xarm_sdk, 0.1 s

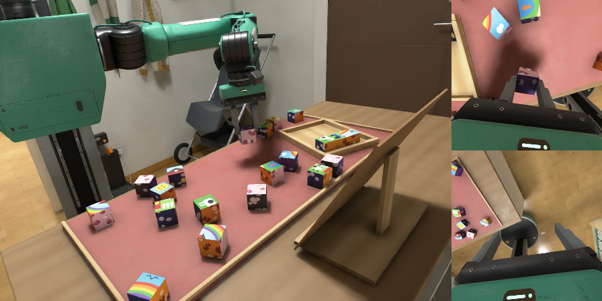R 515 -199 330, 0 0 -100, 0 -100 0, 110. L 404 450 100, 5 -1 -100, -27 -96 -1, 39. Base. Camera 1077 72 385, -83 38 -41, 46 88 -11
right.set_servo_cartesian([514.9, -199.0, 330.1, 179.9, 0.1, 0.0])
right.set_gripper_position(850)
left.set_servo_cartesian([403.5, 450.3, 99.9, -179.5, -2.9, -15.7])
left.set_gripper_position(303)
base.move(0.0, 0.0, 0.0)

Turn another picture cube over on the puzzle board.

right.set_servo_cartesian([514.7, -198.9, 330.3, 179.9, 0.1, 0.0])
left.set_servo_cartesian([407.9, 449.7, 102.0, -180.0, -18.5, -15.5])
left.set_gripper_position(271)
